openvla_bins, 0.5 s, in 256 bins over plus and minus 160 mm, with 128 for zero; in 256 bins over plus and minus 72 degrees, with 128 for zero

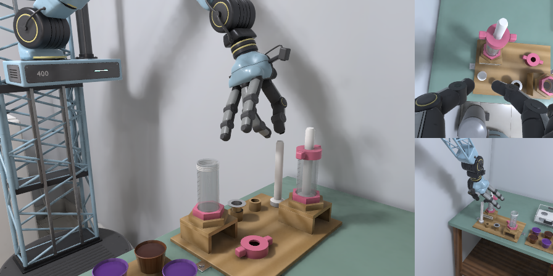R 146 -26 754, 32 95 -7, -69 18 -70, 29, tips 0 -28 175, 30 124 158, 0 24 177, -30 123 158. Camera 1164, -1 -97 -25

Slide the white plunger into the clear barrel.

132 141 129 128 128 128 54 128 128 128 128 128 128 128 128 128 128 128 128
